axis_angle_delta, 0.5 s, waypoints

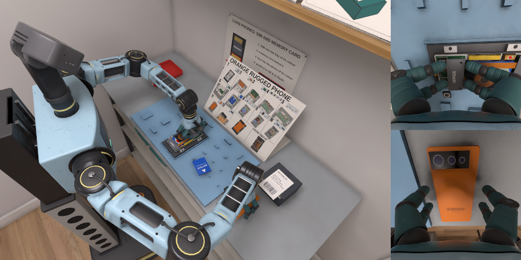R 484 -352 27, 0 0 -100, 21 -98 0, 94, tips 19 -55 131, 19 55 131, -19 55 131, -19 -55 131. L 469 18 33, 10 -6 -99, -99 -15 -9, 27, tips 19 22 109, 19 -22 109, -19 -22 109, -19 21 109. Base. Camera 175 -588 900, 28 56 -78, 90 -44 1

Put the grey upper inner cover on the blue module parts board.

right position: 0.0 0.0 0.0; rotation: -1.00 0.02 0.06 0.1; gripper: 9.4; thumb: 0.0 0.0 0.0; index: 0.0 0.0 0.0; middle: 0.0 0.0 0.0; ring: 0.0 0.0 0.0
left position: 0.0 0.0 0.0; rotation: -0.87 -0.06 -0.48 0.1; gripper: 1.3; thumb: 0.0 -0.7 0.0; index: 0.0 0.7 -0.1; middle: 0.0 0.5 0.0; ring: 0.0 -0.5 0.0
base: 0.0 0.0 0.0
